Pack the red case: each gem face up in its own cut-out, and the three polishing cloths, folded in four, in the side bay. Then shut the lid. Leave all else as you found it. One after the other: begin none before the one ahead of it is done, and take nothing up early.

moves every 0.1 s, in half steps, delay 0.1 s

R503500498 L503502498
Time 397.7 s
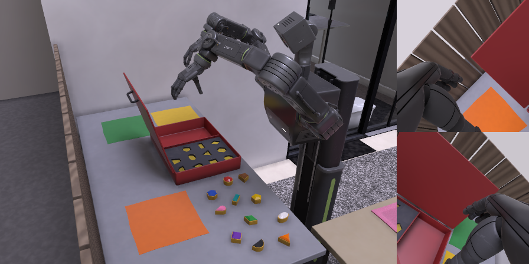C531 R498630621500600500404500474080t513490603i518589604m503589605r489590602l476588586e571619672 L489625527500600500596500526081t513510603i518411604m503411605r489410602l476412586e556588471

B498497500
B491488500
R504504502 L504502502 B482476500
B474465500
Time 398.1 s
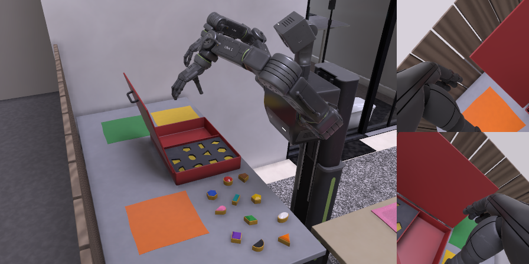C531 R499630625500600501404501474080t513490603i518589604m503589605r489590602l476588586e573619678 L490626531500600501596499526081t513510603i518411604m503411605r489410602l476412586e558588477

B468456500
B464451500
B462449500
B464452500
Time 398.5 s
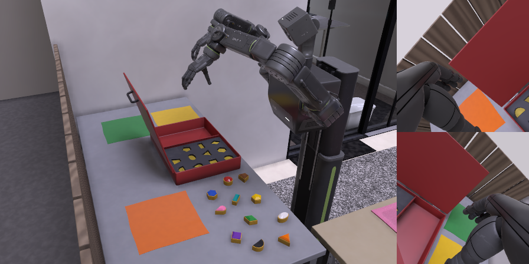C531 R508630649500600500404500474080t513490603i518589604m503589605r489590602l476588586e582619700 L500625555500600500596500526081t513510603i518411604m503411605r489410602l476412586e567588499

B468457500
R502502496 L502504496 B474465500
B482475500
B491488500
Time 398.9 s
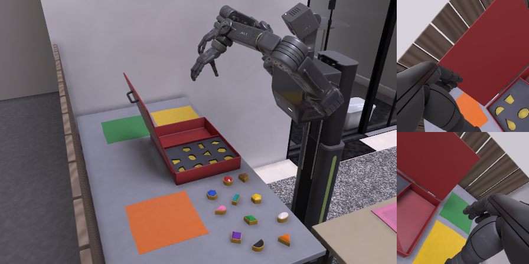C531 R516630667500600500404500474080t513490603i518589604m503589605r489590602l476588586e588619717 L507625573500600499596500526081t513510603i518411604m503411605r489410602l476412586e574588516

hold
hold
hold
hold
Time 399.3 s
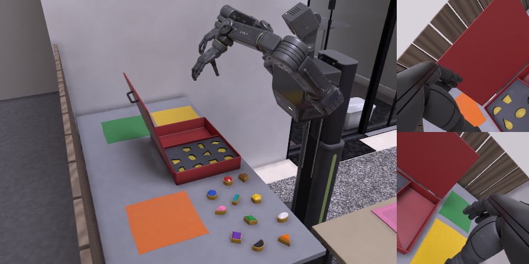C531 R515630666500600500404500473080t513490603i518589604m503589605r489590602l476588586e588619718 L506626572500600500596500526081t513510603i518411604m503411605r489410602l476412586e574588517

hold
hold
hold
R502500496 L522532499500496500500e518482504
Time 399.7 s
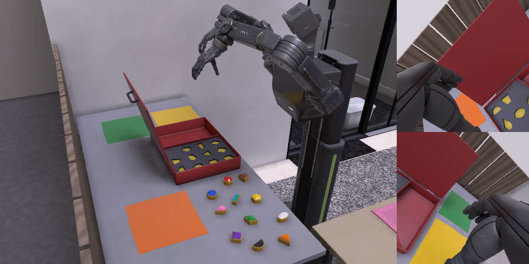C531 R515630667500600500404500474080t513490603i518589604m503589605r489590602l476588586e589619718 L506625573500600500596500526081t513510603i518411604m503411605r489410602l476412586e574588517

L538564504500492500500e536466511
L555592507500488500500e548452522
L561602505500486500500e541460522
L564606503500486500500e524474519
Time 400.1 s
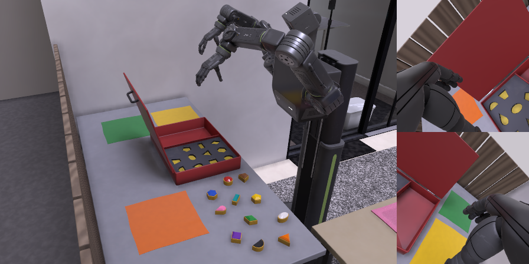C531 R515630667500600500404500474080t513490603i518589604m503589605r489590602l476588586e588619718 L513636574500600500595500531081t513510603i518411604m503410605r489410602l476412586e579582519

L563608501502486499500
L562610504502488499500
L562610504502488499500
L564610505500486500500
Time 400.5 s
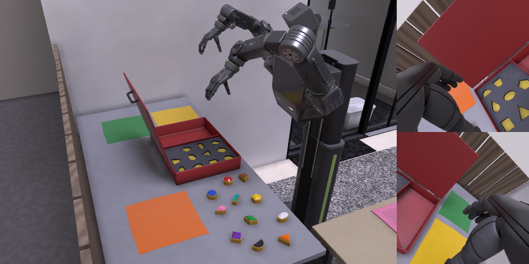C531 R515630667500600500404500474080t513490603i518589604m503589605r489590602l476588586e588619718 L522652574500600500593500537081t513510603i518411604m503411605r489410602l476412586e580581521

L561606505500488500500
L545578504500490500500
L528548501
hold
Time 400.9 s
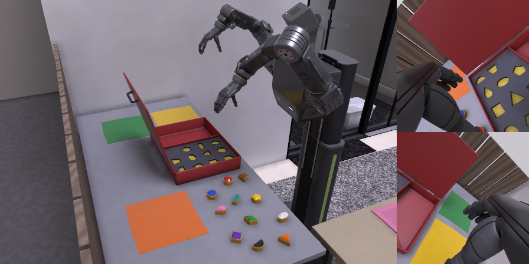C531 R515630667500600500404500474080t513490603i518589604m503589605r489590602l476588586e588619718 L529665575499600500591500543081t513510603i518411604m503411605r489410602l476412586e577582525

hold
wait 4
L502504499
L503506498
hold
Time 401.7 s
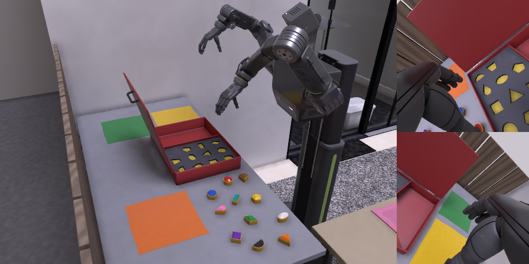C531 R515630667500600500404500474080t513490603i518589604m503589605r489590602l476588586e588619718 L530666575500600500590500543081t513510603i518411604m503411605r489410602l476412586e576583526

hold
hold
hold
L507512490502488499500
L513520478502476499500
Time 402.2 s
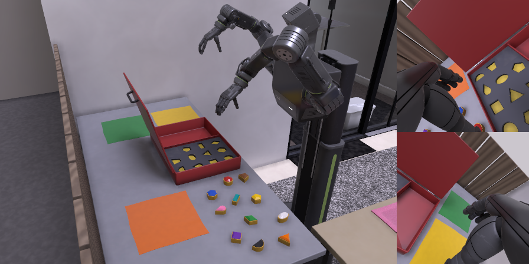C531 R515630667500600500404500474080t513490603i518589604m503589605r489590602l476588586e588619718 L530666575500600500590500544081t513510603i518411604m503411605r489410602l476412586e576583526

L517528470503464498500
L519530466503460498500
L519532466502458496500
L521532465502458496500
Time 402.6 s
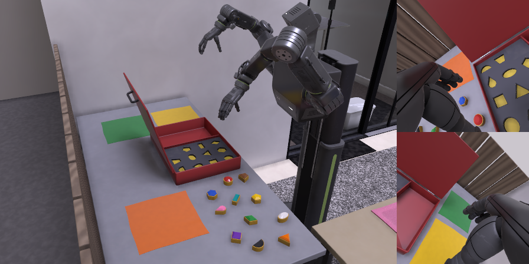C531 R515630667500600500404500474080t513490603i518589604m503589605r489590602l476588586e588619718 L532670570501600502580498560081t513510603i518411604m503411605r489410602l476412586e575583526

L521532465502458496500
L521532465503458498500
L521532465505458496500
L521532465505458496500
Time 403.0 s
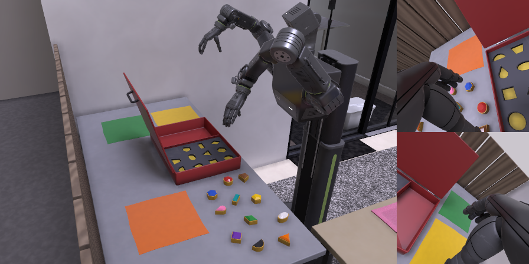C531 R515630667500600500404500474080t513490603i518589604m503589605r489590602l476588586e588619718 L535674565502600504565495576081t513510603i518411604m503410605r489410602l476412586e574585526

L521530465504458495500
L521530465502458496500
L521530465502458496500e493506500
L519530466503460498500
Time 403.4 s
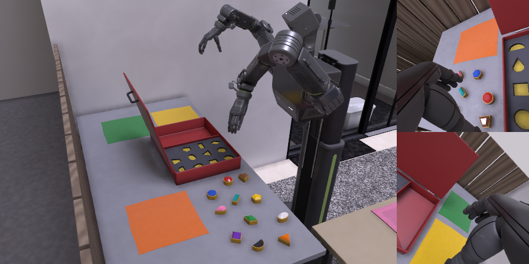C531 R515630667500600500404500474080t513490603i518589604m503589605r489590602l476588586e588619718 L538678561503600507548493587081t513510603i518411604m503410605r489410602l476412586e572586525

L517524475502470499500
L511516484502482499500
hold
hold
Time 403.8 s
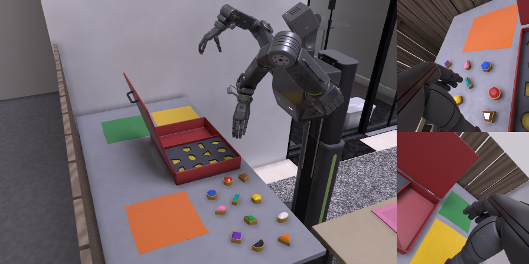C531 R515630667500600500404500474080t513490603i518589604m503589605r489590602l476588586e588619718 L540681557503600508534491594081t513510603i518411604m503411605r489410602l476412586e572587525

L502504499
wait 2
Lr500501500
Li501500500m501500500r500517501l501507503
Li502500500r501544490l503531505
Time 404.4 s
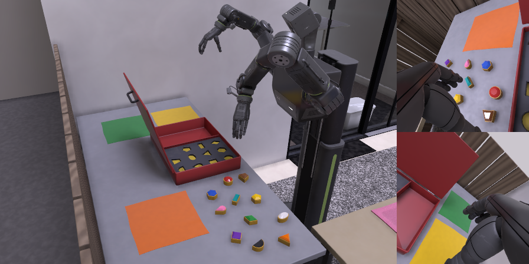C531 R515630667500600500404500474080t513490603i518589604m503589605r489590602l476588586e588619718 L540681557503600509534491594081t513510603i518411604m504411605r489415603l477414587e572587525

Lm502500500r502552464l506551488
Lr502535457l505544464
Ll504520461
Ll500502478
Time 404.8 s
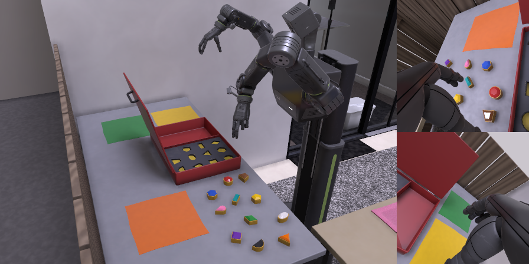C531 R515630667500600500404500474080t513490603i518589604m503589605r489590602l476588586e588619718 L540681557503600508534491594081t513510603i520411604m505411605r492467561l483468557e572587525

Ll500500495
L500506497500502500500t500498501i500505501m500503500r500499496l500500498
L496522488498512501500t500492501i500511501m500508500
L491538477497524502500t500489501i500514501m500512500
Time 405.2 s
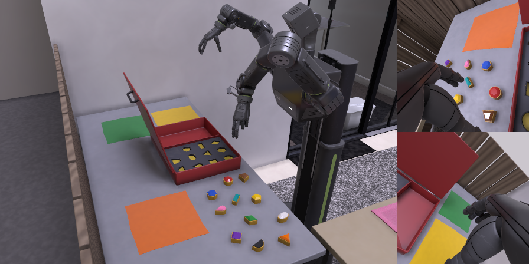C531 R515630667500600500404500474080t513490603i518589604m503589605r489590602l476588586e588619718 L540682557503600508535491593079t513507604i520417605m505414605r492467556l482467551e571587525

L486554468495536504500t500488500i500505500m500512500
L484560465495542504500t500495500i500504500m500505500e480534470
L484562465495544504500i501500500e477546455
L484562465496544505500t500492500i500506500m500504500r500500499l500500499e476558441
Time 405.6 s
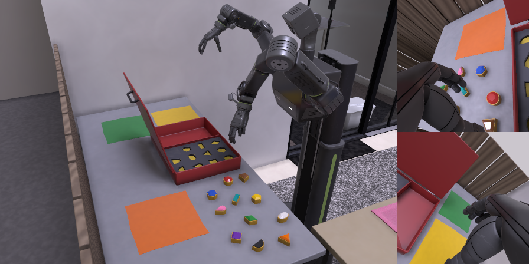C531 R515630667500600500404500474080t513490603i518589604m503589605r489590602l476588586e588619718 L537690552503600505553494585061t513498604i520425606m505424605r492466556l482467550e568591521

L484564465496544505500t500497500i500501500m500502500r500499500l501500500e476564433
L484564462496544505500t500494500i500502500m500503500r500500499
L484564462496544505500t500502500i500499500m500499500r500500501
L484564462496544505500e492554449
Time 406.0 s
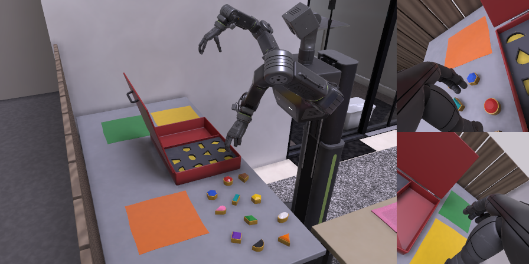C531 R515630667500600500404500474080t513490603i518589604m503589605r489590602l476588586e588619718 L534699547502600503571497570053t513492605i520427606m505427605r492466555l483467550e565600512

L484564465496544505500m500499500e495562439
L485566466496542505500e499574431
L489574471498538504500e499590428
L491582477498532501500e501606430
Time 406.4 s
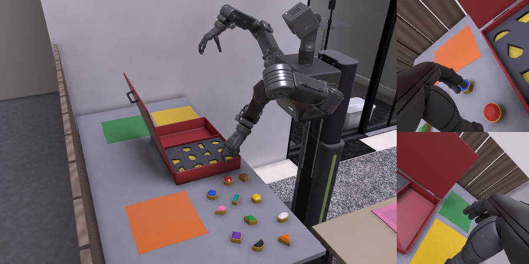C531 R515630667500600500404500474080t513490603i518589604m503589605r489590602l476588586e588619718 L531708542501600501585499553056t513495604i520427606m505426605r492466556l483467550e564611503

L494588485498526501500e501618434
L494588489498522501500e506620441
L497568492500516503500
hold
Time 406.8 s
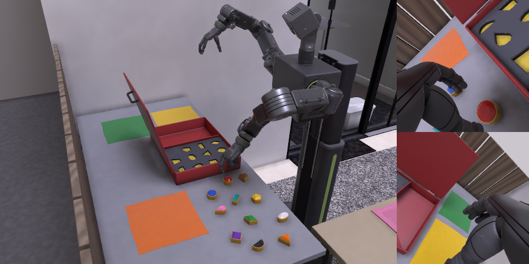C531 R515630667500600500404500474080t513490603i518589604m503589605r489590602l476588586e588619718 L530720540501600500591499541056t513495604i520427606m505426605r492466556l483467550e565627494

L499520496501504502500
hold
R503504500
hold
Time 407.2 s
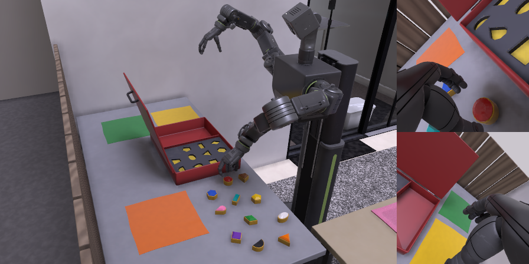C531 R515630667500600500404500474080t513490603i518589604m503589605r489590602l476588586e588619718 L530723539500600500592500539056t513495604i520427606m505426605r492466556l483467550e565630493

L502506499
L501520502e499524496
L500536500e501546492
L498548501e500558493
L499556498e496552498
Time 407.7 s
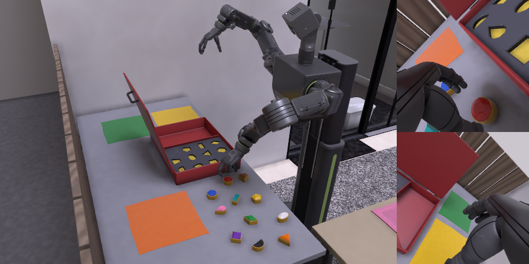C531 R515630667500600500404500474080t513490603i518589604m503589605r489590602l476588586e588619718 L530725539500600500592500539056t513495604i520427606m505426605r492466556l483467550e565635492

L500554500e494546502
L500550500e498546501
L503536500e500536500
Le502522499
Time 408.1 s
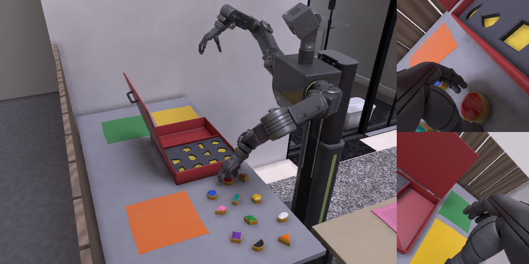C531 R515630667500600500404500474080t513490603i518589604m503589605r489590602l476588586e588619718 L529733539500600500592500540056t513495604i520427606m505426605r492466556l483467550e565642492

hold
hold
hold
Lt500497500i500502500m500503500
Lt500495500i500504500m500505500
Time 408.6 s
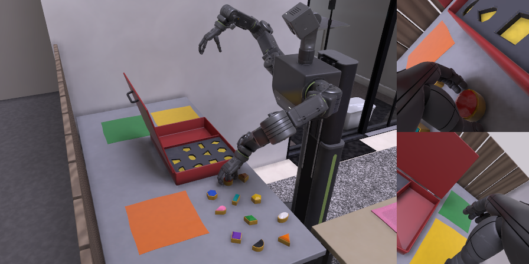C531 R515630667500600500404500474080t513490603i518589604m503589605r489590602l476588586e588619718 L529734539500600500592500540055t513494605i520427606m505427605r492466556l483467550e565643492

Lt500495500m500505500
Lt500495500i500504500m500505500
Lt500496500i500504500m500505500
Lt500496500i500505500m500505500
